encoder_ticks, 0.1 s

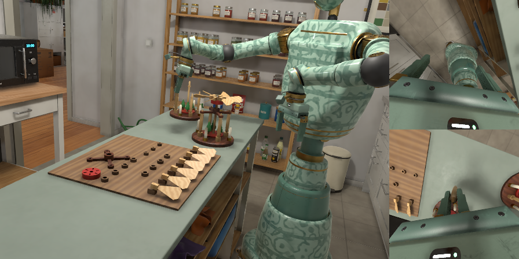R joints 66 46 -58 84 96 -108 78, 562 -333 212, 21 -4 -98, -23 -97 -1, 15. L joints 86 45 -107 134 98 -93 119, 298 163 160, -1 0 -100, 0 -100 0, 110. Torso joints 419. Base. Camera 1104 1060 504, -40 -86 -30, -91 39 10
2798,2570,1385,3003,3140,817,2940,15,3022,2562,833,3569,3168,986,3405,110,419,0,0,2048

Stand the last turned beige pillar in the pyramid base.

2773,2675,1418,3061,3184,828,2860,12,3022,2562,833,3569,3168,985,3406,110,419,0,0,2048
